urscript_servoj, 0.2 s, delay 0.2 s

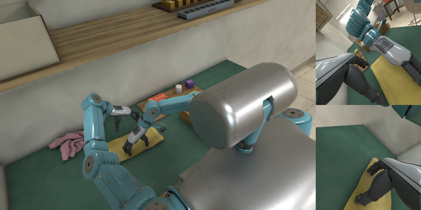R joints 83 5 -87 70 90 -51 -28, 507 104 19, 0 0 -100, 7 100 0, 78, tips 15 0 124, 21 93 125, 4 93 125. L joints 78 13 -42 48 85 -90 -70, 608 96 98, -1 -9 -100, 9 99 -9, 96, tips 15 11 123, 21 -102 125, 4 -104 125. Torso joints 252. Base. Camera -37 298 794, 64 -38 -66, -55 -83 -6
servoj([1.4540, 0.0947, -1.5232, 1.2228, 1.5770, -0.8948, -0.4818]) # right
rq_move(49) # right
set_thumb([0.015, 0.000, 0.124]) # right
set_index([0.021, 0.093, 0.125]) # right
set_middle([0.004, 0.093, 0.125]) # right
servoj([1.3686, 0.2266, -0.7326, 0.8296, 1.4817, -1.5714, -1.2289]) # left
rq_move(0) # left
set_thumb([0.015, 0.011, 0.123]) # left
set_index([0.021, -0.102, 0.125]) # left
set_middle([0.004, -0.104, 0.125]) # left
set_torso([0.252])
set_base([0.000, 0.000, 0.0000])

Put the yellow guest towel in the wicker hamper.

servoj([1.4507, 0.0924, -1.5249, 1.2169, 1.5767, -0.8952, -0.4848]) # right
rq_move(111) # right
set_thumb([0.016, 0.016, 0.124]) # right
set_index([0.020, 0.081, 0.125]) # right
set_middle([0.004, 0.086, 0.125]) # right
servoj([1.3703, 0.2254, -0.7327, 0.8251, 1.4817, -1.5715, -1.2311]) # left
set_thumb([0.015, 0.011, 0.124]) # left
set_index([0.021, -0.103, 0.125]) # left
set_base([0.000, 0.000, 0.0001])
